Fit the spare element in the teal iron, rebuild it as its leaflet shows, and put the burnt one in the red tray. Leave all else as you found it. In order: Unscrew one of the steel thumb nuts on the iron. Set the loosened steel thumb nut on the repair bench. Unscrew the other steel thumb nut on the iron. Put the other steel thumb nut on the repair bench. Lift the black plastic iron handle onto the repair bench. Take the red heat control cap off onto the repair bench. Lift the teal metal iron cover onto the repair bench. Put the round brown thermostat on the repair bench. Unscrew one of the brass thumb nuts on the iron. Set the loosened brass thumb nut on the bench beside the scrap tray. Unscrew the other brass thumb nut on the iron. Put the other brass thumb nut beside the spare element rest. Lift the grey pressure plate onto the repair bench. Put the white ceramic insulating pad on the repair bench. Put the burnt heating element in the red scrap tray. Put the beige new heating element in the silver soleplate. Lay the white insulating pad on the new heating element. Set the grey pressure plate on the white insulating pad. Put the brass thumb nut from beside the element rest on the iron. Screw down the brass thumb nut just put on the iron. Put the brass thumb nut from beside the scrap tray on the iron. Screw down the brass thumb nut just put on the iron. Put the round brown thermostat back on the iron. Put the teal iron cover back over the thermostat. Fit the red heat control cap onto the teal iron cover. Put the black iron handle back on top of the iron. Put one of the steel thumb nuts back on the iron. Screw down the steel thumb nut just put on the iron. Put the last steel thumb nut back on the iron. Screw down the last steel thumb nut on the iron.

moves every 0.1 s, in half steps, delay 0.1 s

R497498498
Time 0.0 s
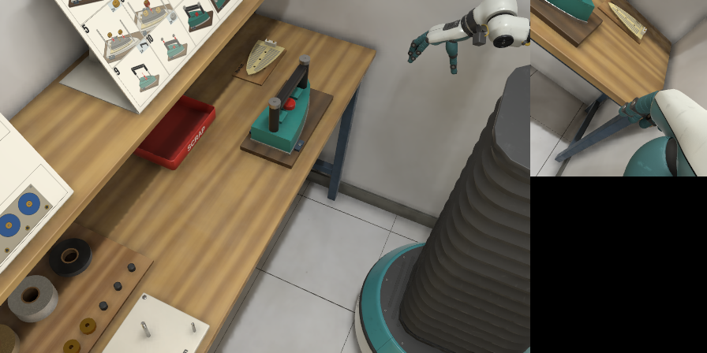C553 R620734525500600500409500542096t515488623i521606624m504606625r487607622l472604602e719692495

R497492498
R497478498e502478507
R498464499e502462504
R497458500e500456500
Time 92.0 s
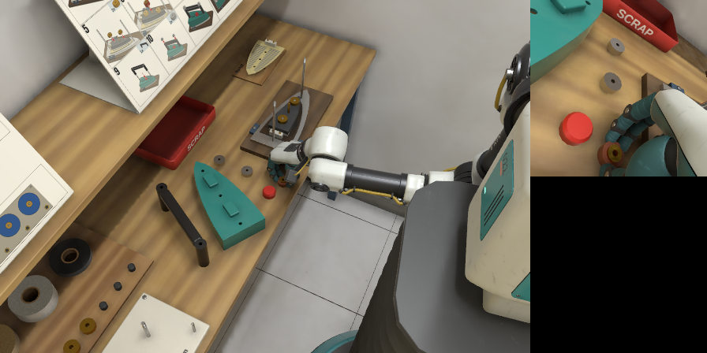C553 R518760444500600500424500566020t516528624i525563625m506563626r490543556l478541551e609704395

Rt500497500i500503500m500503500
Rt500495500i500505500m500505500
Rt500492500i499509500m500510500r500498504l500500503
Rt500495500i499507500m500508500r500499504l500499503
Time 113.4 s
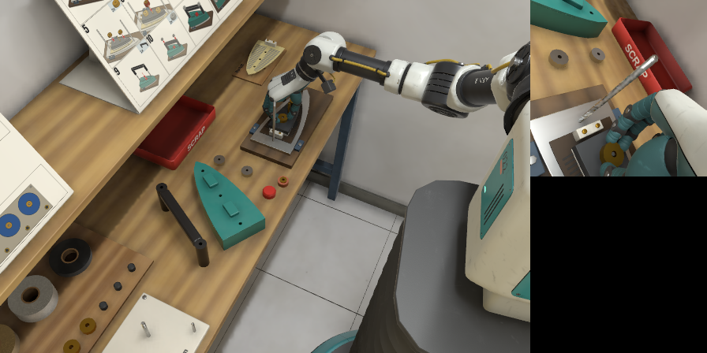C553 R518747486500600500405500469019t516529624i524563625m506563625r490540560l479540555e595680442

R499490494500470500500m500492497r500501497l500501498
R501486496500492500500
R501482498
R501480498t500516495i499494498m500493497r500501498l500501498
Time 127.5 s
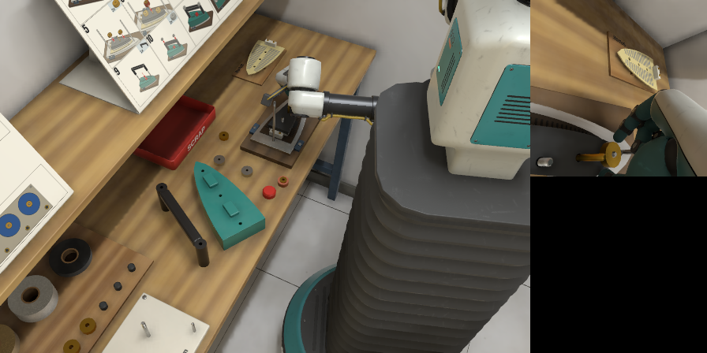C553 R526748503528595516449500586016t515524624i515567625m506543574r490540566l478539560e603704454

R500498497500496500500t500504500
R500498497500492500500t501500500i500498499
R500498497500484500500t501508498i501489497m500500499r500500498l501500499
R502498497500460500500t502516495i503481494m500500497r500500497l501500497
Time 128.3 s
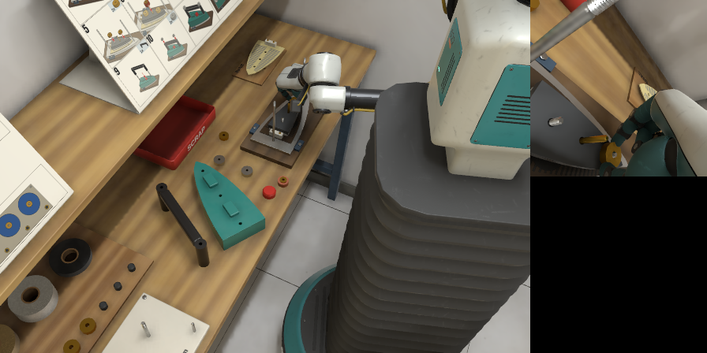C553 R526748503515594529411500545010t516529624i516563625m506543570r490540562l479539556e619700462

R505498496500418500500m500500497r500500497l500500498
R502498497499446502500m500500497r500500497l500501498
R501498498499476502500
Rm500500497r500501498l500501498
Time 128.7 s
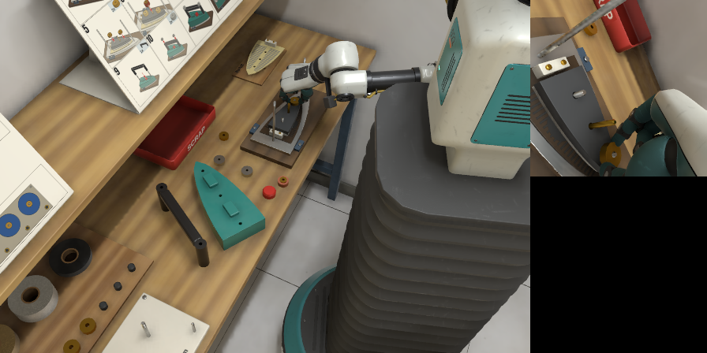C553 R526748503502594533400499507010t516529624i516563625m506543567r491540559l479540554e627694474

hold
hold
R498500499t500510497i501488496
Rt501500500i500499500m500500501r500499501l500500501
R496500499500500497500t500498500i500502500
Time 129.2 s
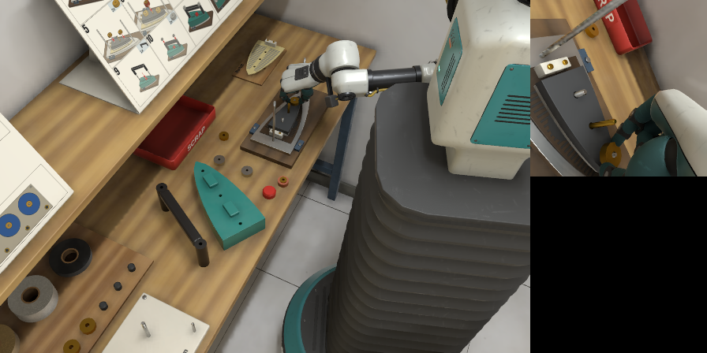C553 R526748503502595533400499507010t516528624i516563625m506543564r491541558l479541552e627694475

R493498500496500495500t500496500i501504500
R489498502490502493500t499490500i500511500m500500502r500500502l500500502
R486498502487502490500t499482500i500518500m500500505l500500503
R488500503482502487500t499486500i499514500m500500506r499501504l500500503
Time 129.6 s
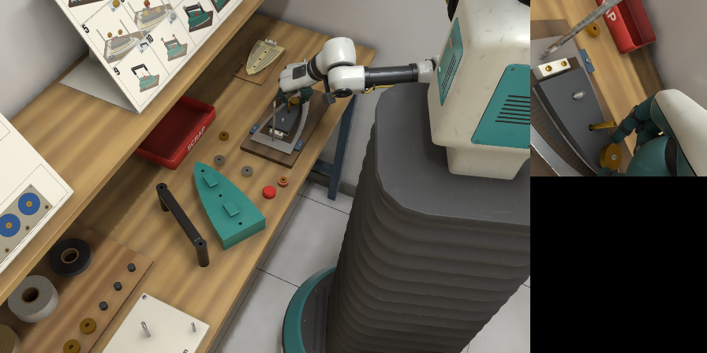C553 R525748503506596528400504508026t516518624i516575626m506543567r491540560l478541555e624694477

R489502502478504483500t499493500m500500506r500500504
R489502504475504483500i499502500m500500504r500500504l500500502
R489504504477504485500r500500502
R490504503481502485500r500500502
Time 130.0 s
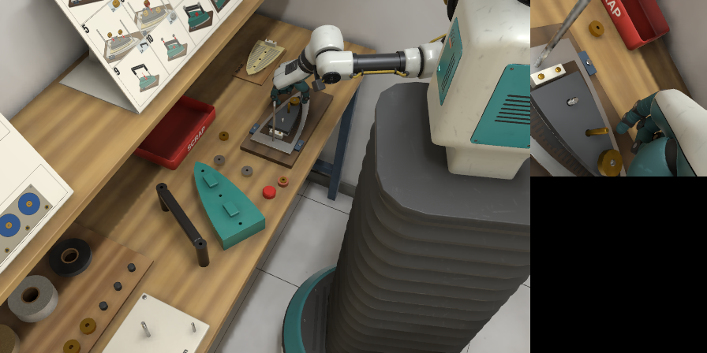C553 R523750504517598512402516508037t515511624i515582625m506543573r490540564l478541557e618692485

R490504503486502489500l500500501
R483500515m500500501
R475498526l501499502
R463496522
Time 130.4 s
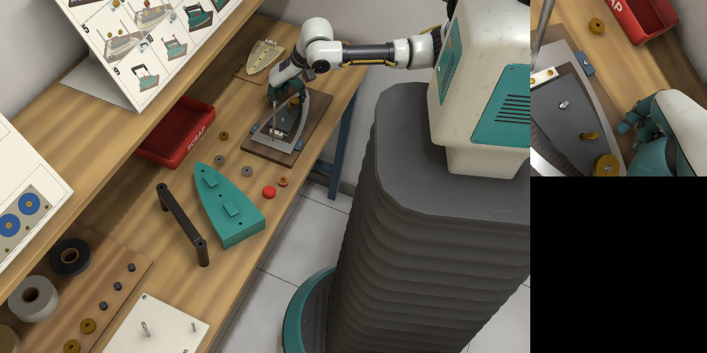C553 R521751506522597505403522508039t515509624i515582625m506543574r490540566l478540559e612692489

R457496507l501499501
R461498485t501504501
R469496469t503506501
R490498457t505506501
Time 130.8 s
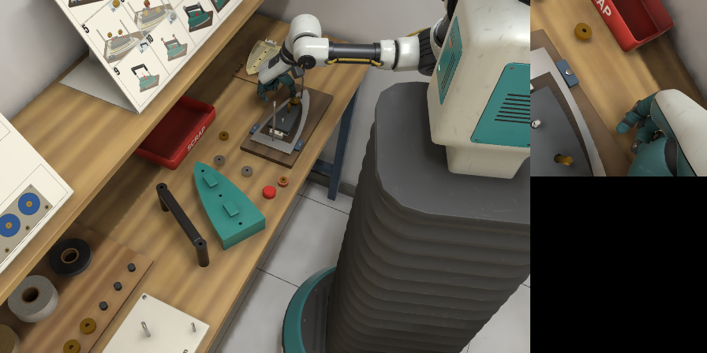C553 R514750506522597506403522507037t509511624i515582625m506543574r490540566l479539560e604695485

R510498454t508504501
R531500466t509499500
R541500486t506495500
R543500510t504492500
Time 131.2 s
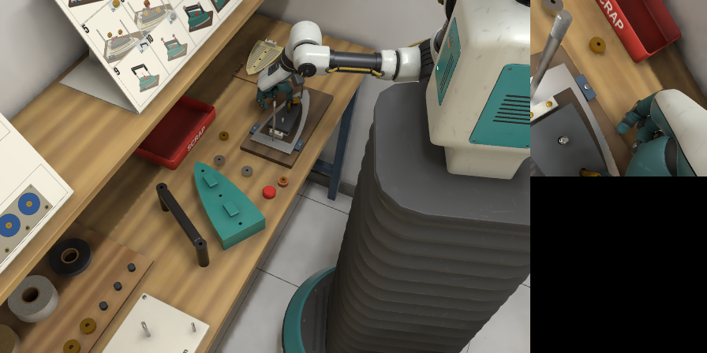C553 R516750500522597506403521508028t517520624i515582625m506543574r490540566l479539560e606697481

R534502528t501490500
R512500537t497491500
R493498540t493493500
R469496527t491498500
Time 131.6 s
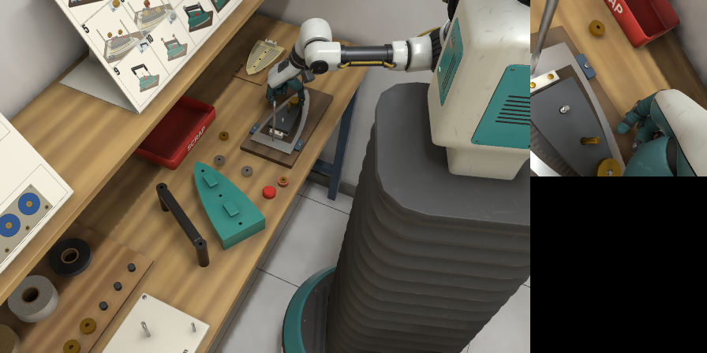C553 R521751506522597505403522508043t522505624i515582625m506543574r490540566l479539560e612692489

R457496510t491503500
R458496486t495506500
R469496469t499508500
R490498457t503509501
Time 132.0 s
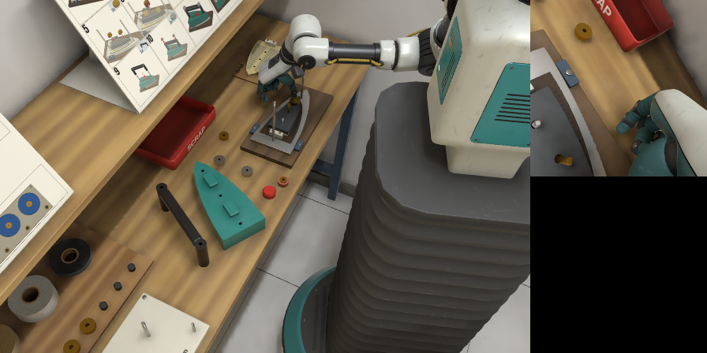C553 R514750506522597506403522508041t507507623i515582625m506543574r490540566l479539560e604695485

R508498456t507507501
R530500467t511502501
R542500484t511496501
R544500508t508492501
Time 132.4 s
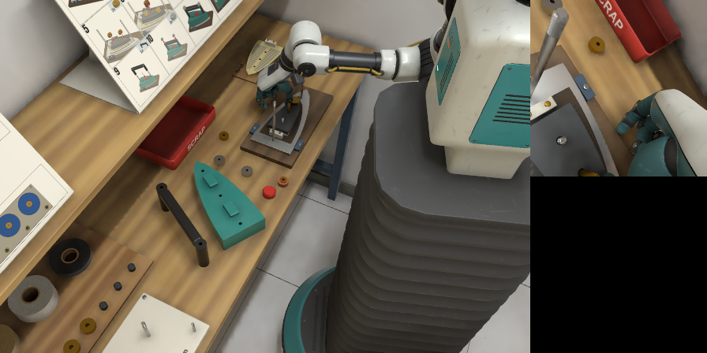C553 R516750500521598506402521507025t516523623i515582625m506543574r490540566l479539560e608696482

R535502527t504487501
R515502539t498487501
R494500541t493489500
R471496528t491495500
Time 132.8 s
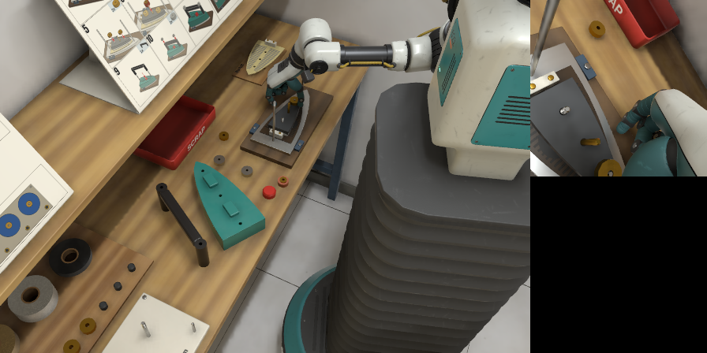C553 R521751506522597505403522508043t523505625i515582625m506543574r490540566l479539560e612692489

R457496510t490501500
R458496486t493506500
R469496469t498509500
R490496457t502511500
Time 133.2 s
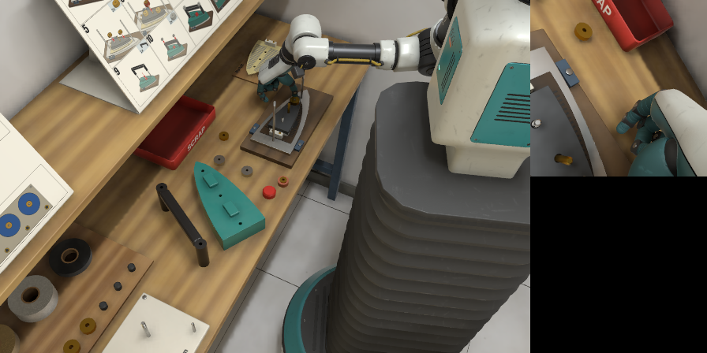C553 R514751506522597506403522508043t506505623i515582625m506543574r490540566l479539560e605695485

R508496456t508509501
R528498463t514505501
R541502479t516499502
R546504505t514492502
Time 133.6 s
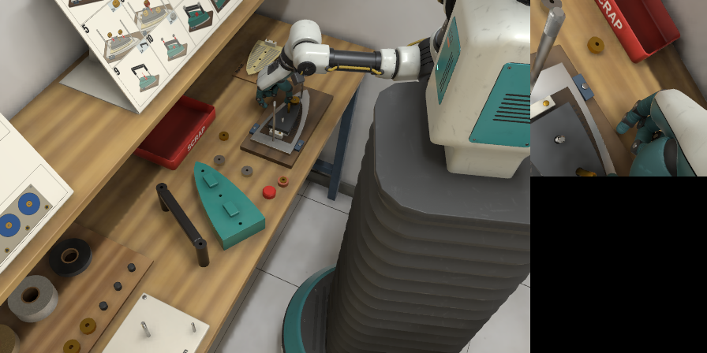C553 R516750500521598506402521507024t515524623i515582625m506543574r490540566l479539560e608696482

R542502524t507487502
R527500523t501486501
Rt495488500
R502500501t494494500
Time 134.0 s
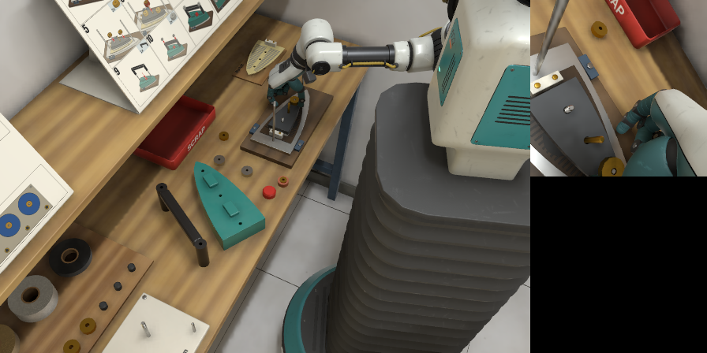C553 R522750504522597505403521508039t522509625i515582625m506543574r490540566l479539560e614692487

Rt494500500
Rt495504500
hold
R499496502
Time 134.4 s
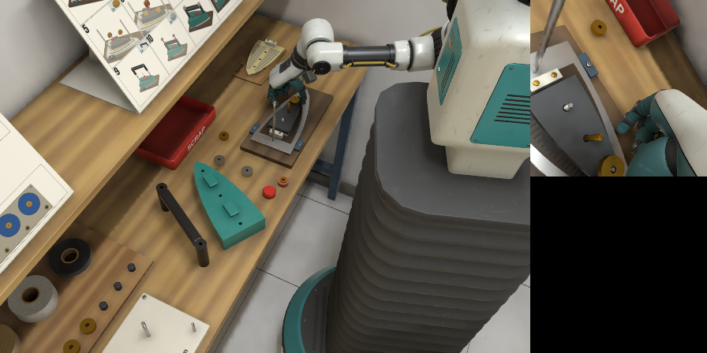C553 R522750504522597506403521508038t515510625i515582625m506543574r490540566l479539560e614692487

R491498516
R479498527
R465498523
R457496507t500503500
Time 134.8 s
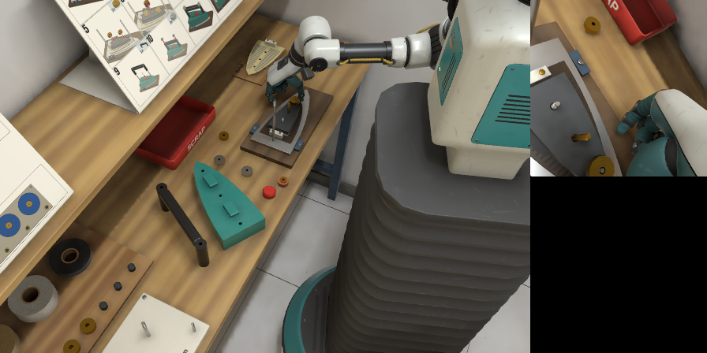C553 R519751508522597506403521508040t514508624i515582625m506543574r490540566l479539560e610692489

R459496484t501505500
R469496469
R490498457t505505500
R511498456t507502500
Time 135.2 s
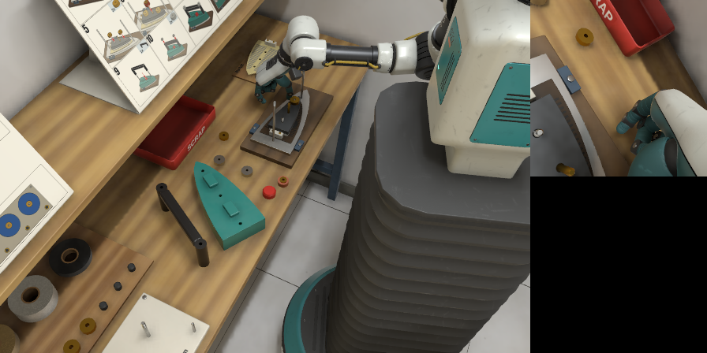C553 R513750504522597506403521507033t510515624i515582625m506543574r490540566l479539560e604696483

R531498469t508498500
R542500487t506495501
R541500509t503492501
R533500525t499491501
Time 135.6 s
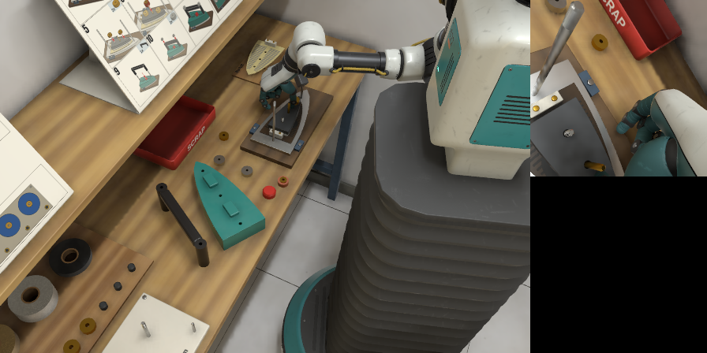C553 R519750501522597505403521508031t522517624i515582625m506543574r490540566l479539560e610695483

R512500537t495491500
R493500540t492494500
R469498527t491499500
R458496508t492503500
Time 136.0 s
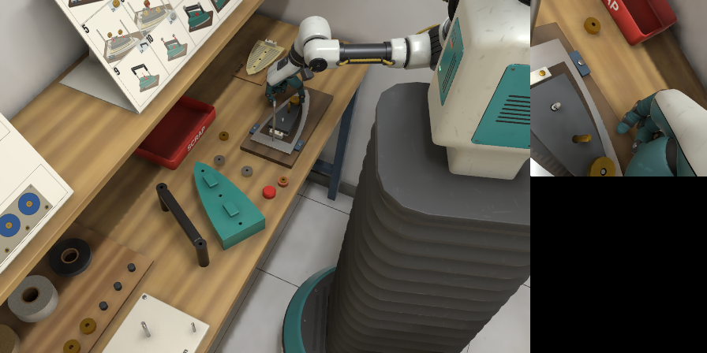C553 R520751507522597505403521508043t518505624i515582625m506543574r490540566l479539560e612692489

R461496485t496505500
R469496469t500507500
R490496457t504507500
R510498457t507504500
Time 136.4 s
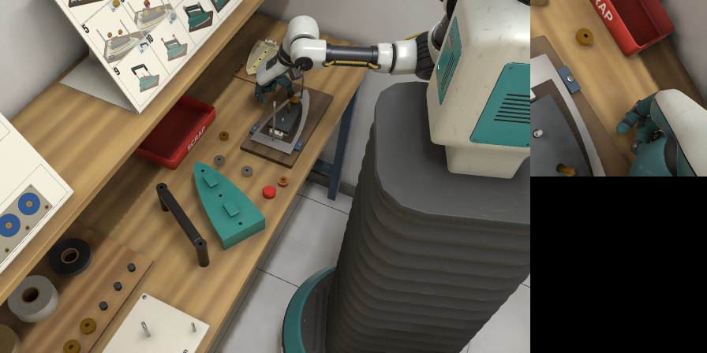C553 R513750505522597506403521507037t507510624i515582625m506543574r490540566l479539560e604695485

R533500467t509500501
R545500484t509496501
R547502508t506492501
R542500524503500500500t502489501
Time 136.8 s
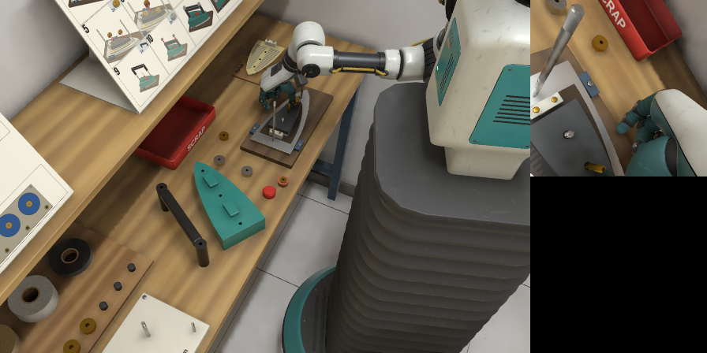C553 R519750500522597505403521508030t521518624i515582625m506543574r490540566l479539560e611695483

R530492520517498511500t497489500
R516484505530496523500t495494500
R510482490538494529500t496499500
R505482486536494525500t497502500
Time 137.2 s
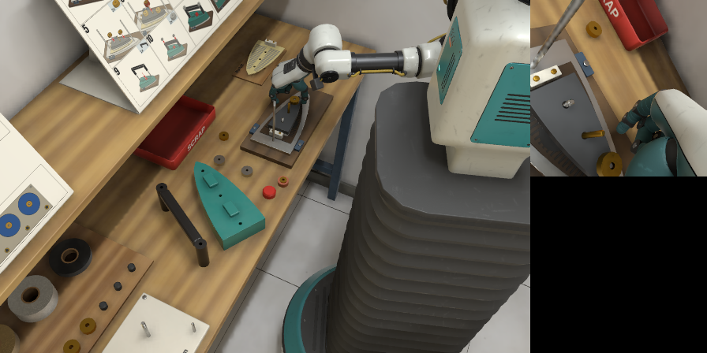C553 R523748504509597522401508508040t517508624i515582625m506543574r490540566l479539560e621694480

R503488490523496515500t498503500
R499494494511498506500
hold
Rt500501500
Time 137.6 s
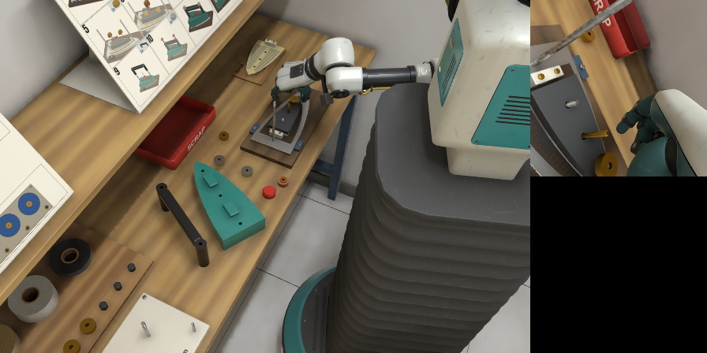C553 R523747503502595533400500507038t515510624i515582625m506543574r490540566l479539560e624695474

hold
hold
hold
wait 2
R501500498t500511500i500488500
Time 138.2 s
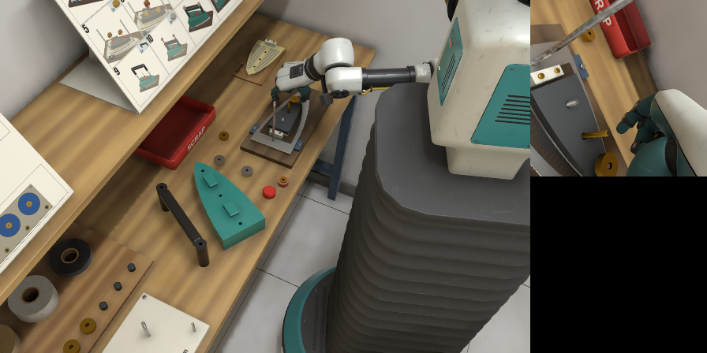C553 R523747503502595533400500507037t515511624i515582625m506543574r490540566l479539560e624695474

R507500498
R510498497t500511500i500488500
R507498498t500499500i500490500
R507498498t500501499i500497499m500500499
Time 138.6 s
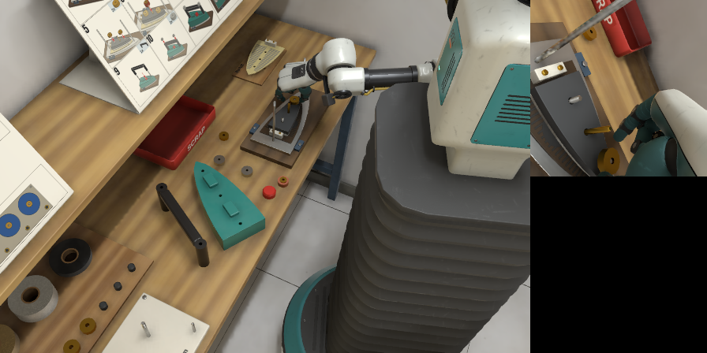C553 R525747503502595533400500507020t515521625i515569626m506543574r490540566l479539560e626694474

R507498498t501511498i501489497m500500497r500501498l500500498
R504498498t501519496i502484495r500500497
R504498498t500502501i500498501m500500501r500500501l500500501
R503500500500498500500t500499501i500501501l500500501
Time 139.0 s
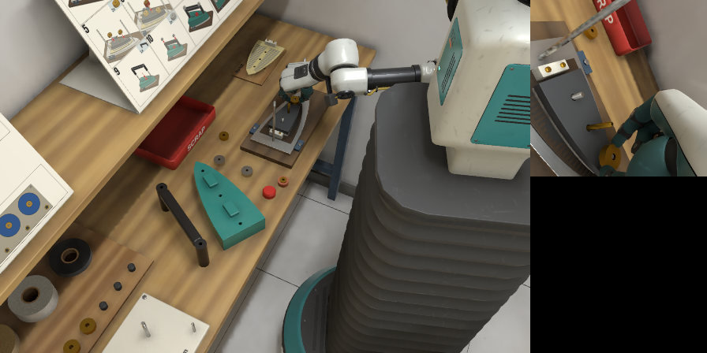C553 R526747503502595533400500507012t515526624i516563625m506543572r491540564l479539558e627694475

R501500498500496500500t501505499i501494498m500501500r499501500l500500499
R501500498500494500500t501513496i502487495m500500497r500500497
R501498498500488500500t501514496i502486495l501500497
R501498498500464500500t501514496i502485495m500500497r500500497
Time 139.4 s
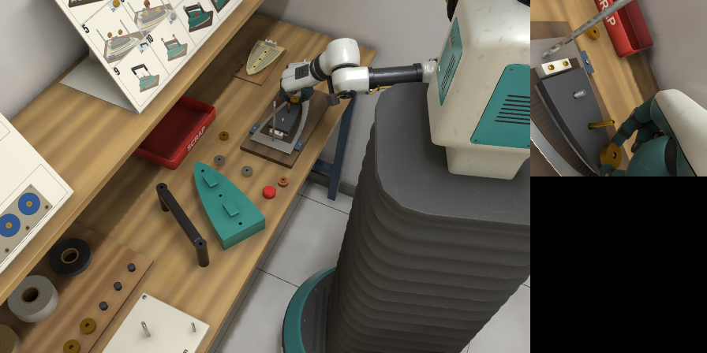C553 R526747503500595533400500502010t516528623i516563624m506543571r490540563l479539557e628692477

R504496498500438500500m500500497r500500497l501501498
R506496499500424500500m500500497l500500498
R504496501500428500500m500500497r500500497l500500498
R503494500498452499500t501513497i503484495m500500497l500500498
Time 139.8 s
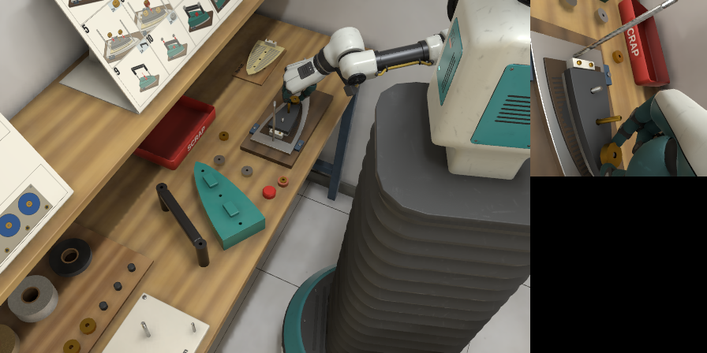C553 R526747503486594530409500458010t516529623i515563625m507543568r491540560l479540554e631680495

R500492497
R500488497m500500497r500501498l500501498
R500484497500498500500
R498480499
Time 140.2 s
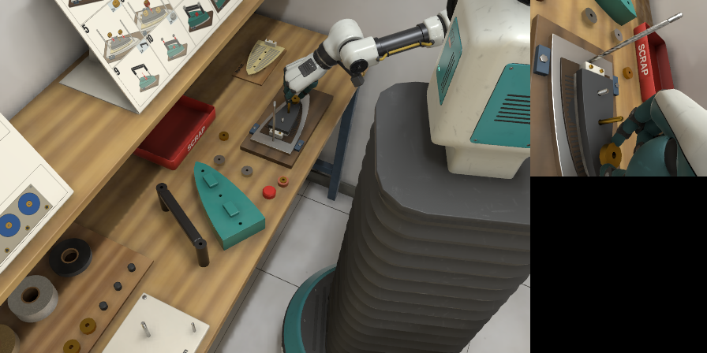C553 R526745503484595528414500450010t515528624i517563625m507544564r491541558l479541552e630675501

R498480499m500501499r499501499l500501499
hold
hold
Rt502515496m500501499r500501499
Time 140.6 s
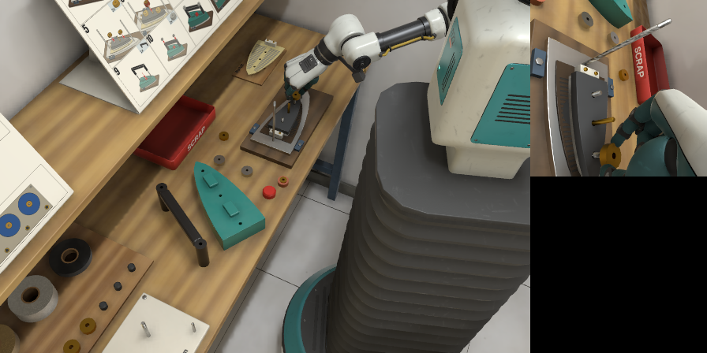C553 R526743503484595528414500449011t515528624i517562625m507545563r490542557l478542551e630673503

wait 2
R480494510500502500500
R458492526501506498500
R436492547501506498500
R430498562500504497500
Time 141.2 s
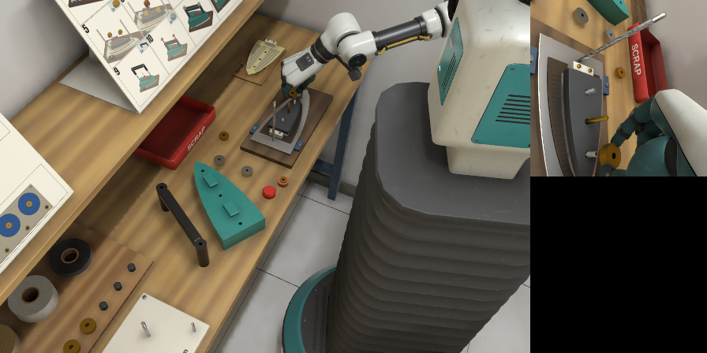C553 R523743505484595528413500451011t515528624i517562625m507545562r490542556l478542551e627675503

R448506578
R474514591500498500500
R502524597502494501500
R516530598500492503500
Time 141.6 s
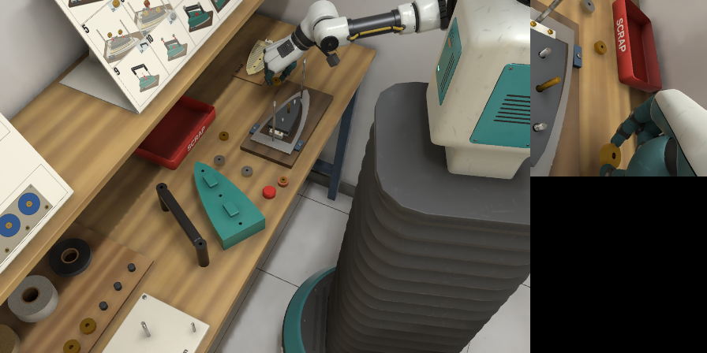C553 R513745523486595528413501451011t515528624i517562625m507545562r490542556l478542551e615674509

R524534594500490503500i501486496r500501499
R525536589502490501500
R521536569502492501500
R513538542500494500500
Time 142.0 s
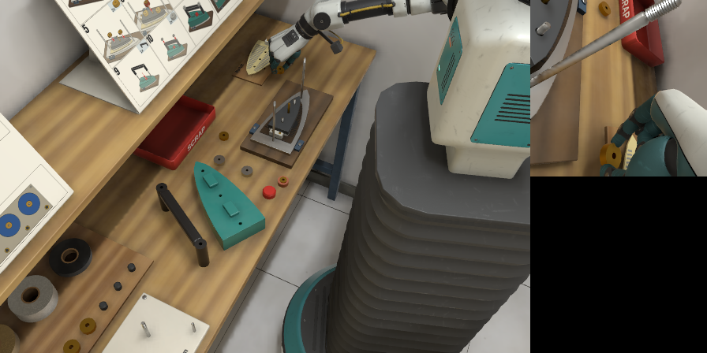C553 R518753542483595527416500446011t515528624i516563625m507545562r490543556l478542551e609671513

R507536518500496500500
R503530502
R501516496
hold
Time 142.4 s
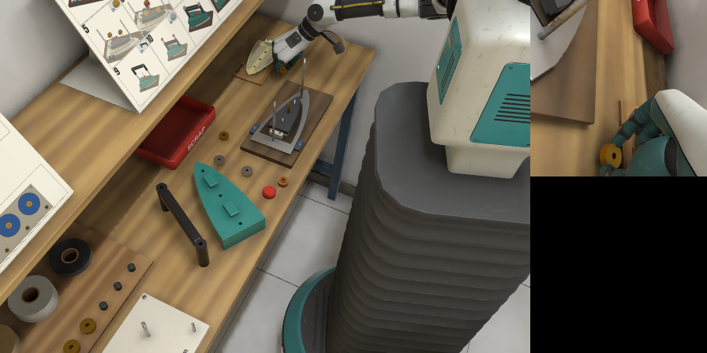C553 R519760546482595527417500444011t515528624i515563625m507545562r490543556l478542551e605675510

R500498497
hold
hold
hold
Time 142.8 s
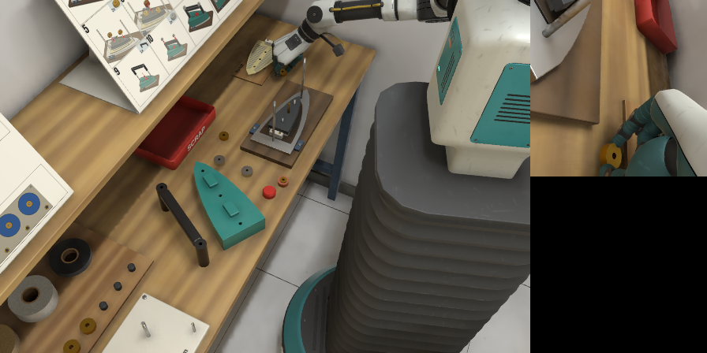C553 R519760546482595527417500444011t515528624i515563625m507545562r490543556l478542551e605675510

hold
R501496498
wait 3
Rt501507498i501492498
Rt500499500i500499500
Rt500498500i500502500
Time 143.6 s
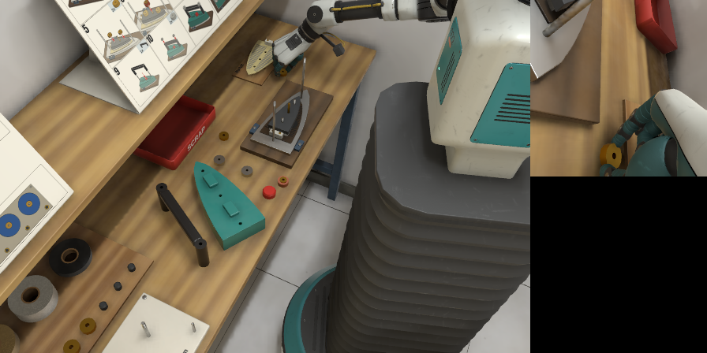C553 R519760546482595527417500444012t515527624i515563625m507545562r490543556l478542551e605675510

Rt500496500i500504500
Rt500495500i500507500m500500502r500499502l500499501
Ri500507500m500497504r500497503l500499504
Rt500499500i500504500m500498508r500498506l500499503
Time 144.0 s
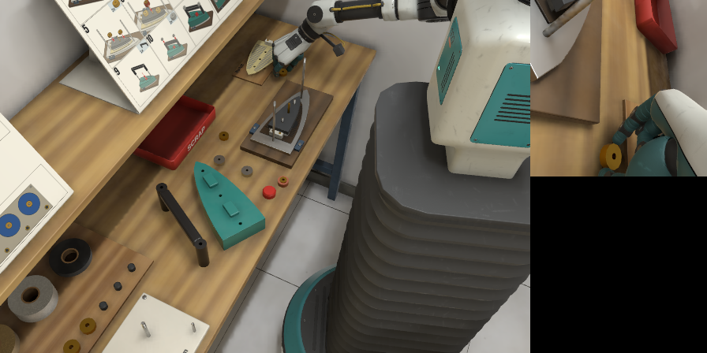C553 R519760546482595527417500444020t515522624i515570625m507544564r490542557l478541552e605675510

Rm500498508r500499504l501499505
R500490497m500500506r500500503l500500503
R500480497m500501504r500500502l500500503
R500472497m500501502r500500502l500500502
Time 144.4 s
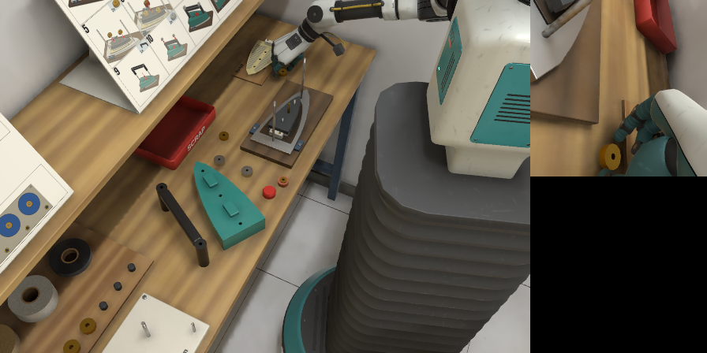C553 R519759546482595527417500444020t515522624i515571625m507543572r490540562l478540557e606674511

R498470499m500501502r500500502
R500476497r500500502
Rr500500502l500500501
R500494497r500500502
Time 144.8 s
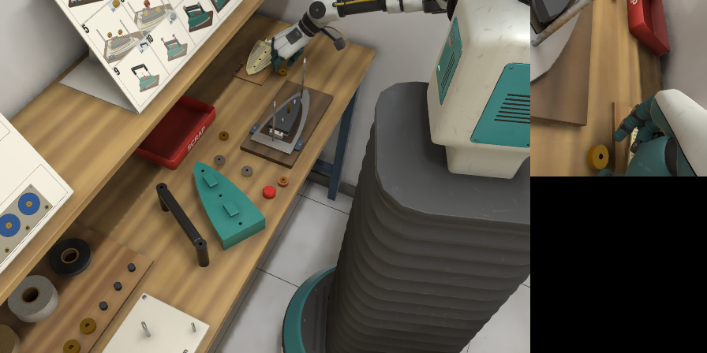C553 R519755546482595527417500444020t515522624i515571625m507544574r490540565l478540558e608671513

Rl501499501
hold
Ri500501500
Rt500496501i500505501m499500504r500500501
Rt499486502i501517502m499501519r500498512l500499504
Rt500474501i503526501m497528544r498508538l501500525
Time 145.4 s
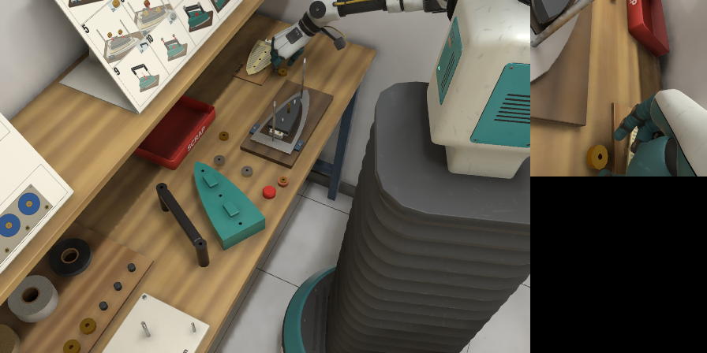C553 R519755546482595527417500444024t515520625i515574626m506543577r490540566l479539560e608671513

Rt500471498i502527497m497554545r496545554l497523546
Rt500478497i505518497m499554529r497566541l491557541
Rm500538508r498551518l492560519
Rt500496499m501517500r501525500l497541498
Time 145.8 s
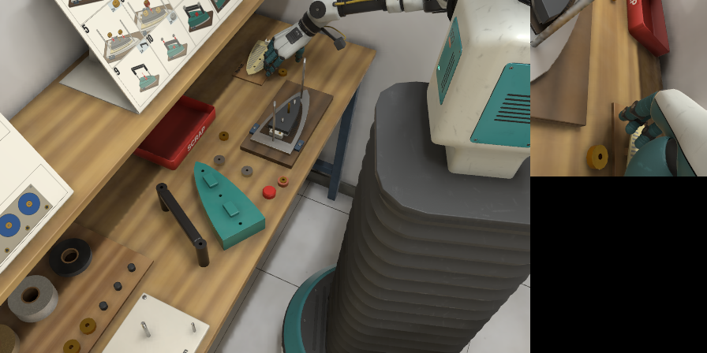C553 R519755546482595527417500444096t515488623i520603625m504598626r487596623l472587610e608671513

Rr501511498l500517493
R499494494500502500500t500505502i500495501m500493500r501497499l501495502
R494486475495512496500t500511502i500488501m500488500r500489500l500492504
R488478450489524494500t500512501m500488500r500488500
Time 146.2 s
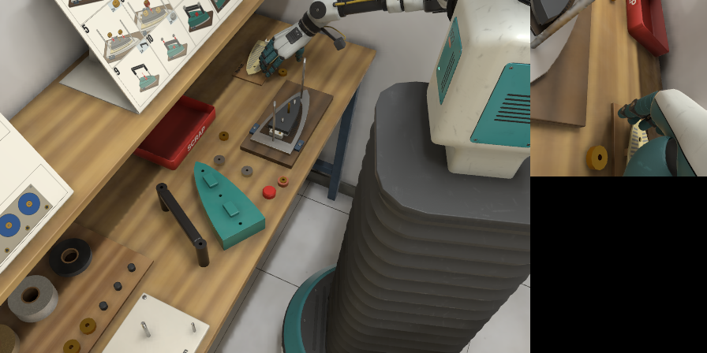C553 R519754545483595526416500446091t515492624i521598627m504598625r488597622l472594607e609671513

R482470431488534493500t500512500i500494499m500495500r500496500l500497501
R483468424488538493500m500495500r500496500
R479466419485542493500i500498500m500496500l500501500
R479464409483548492500t500501498i500497500m500496500
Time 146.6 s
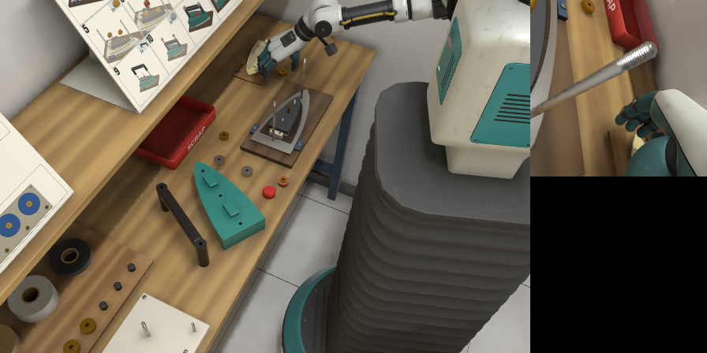C553 R516749530494598520405500469072t515504625i521592626m504590625r488590622l473589609e614675509

R482462401483554492500t500508501i500491500m500495500
R496464396485558493500t500501500i500498500m500499500
R511472393485558496500
R528488393484560501500
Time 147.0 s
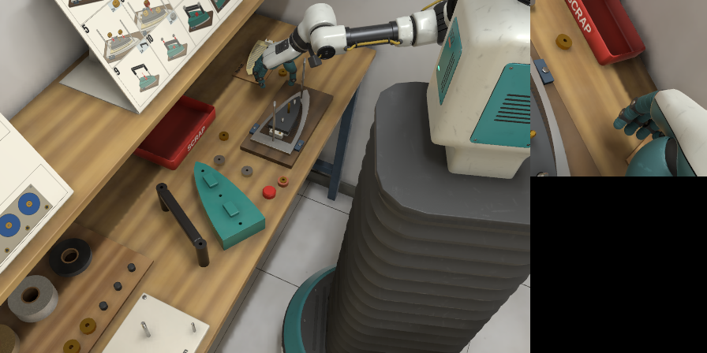C553 R515743510503599509400503506066t515507625i521587626m504587625r487589622l473591609e617686495

R536506399486558505500
R530520425490550507500
R520530450492540507500
R507536478498522503500
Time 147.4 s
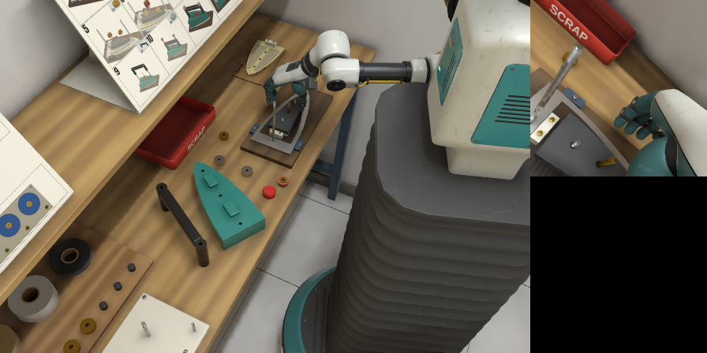C553 R521746494500600500409500540068t515505624i521588626m504588625r487589622l473591609e622697471

R502538491
R498524499500500500500
hold
hold
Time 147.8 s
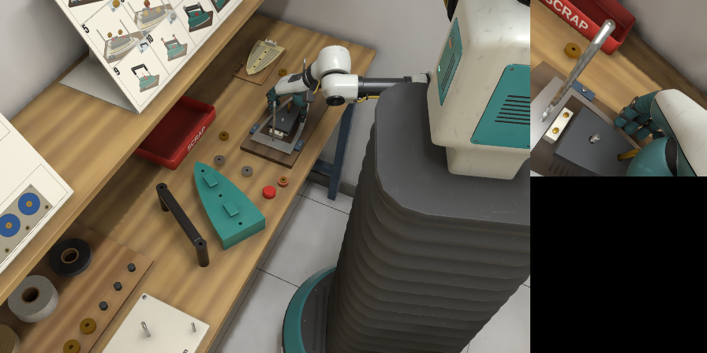C553 R521751493500600500410500544068t515505624i521588626m504588625r487589622l473591609e622698467

hold
R497498498t500507500i500495500m500493500r500493500l500493501
Rt500512500i500490500m500488500r500489500l500487501
R497498498t500512500i500490500m500488500r500488500l500488500
Rt500511500i500489500m500488500r500488500l500491499
